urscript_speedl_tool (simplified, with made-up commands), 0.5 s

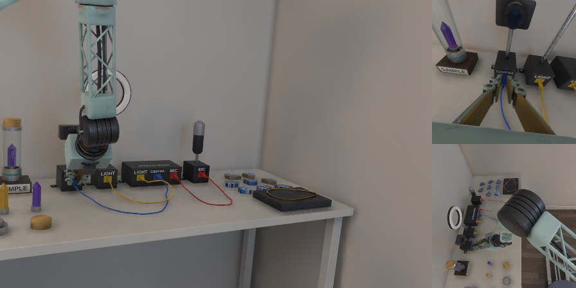R -430 390 1403, -39 60 70, 87 0 49, 16. Base. Camera 447, 1 17 99, 100 -8 0

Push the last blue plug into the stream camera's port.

speedl(in_tool([0.016, 0.000, 0.021, 0.00, 0.00, 0.00]), a=5)
rq_move(255)
set_base([0.000, 0.000, 0.000])
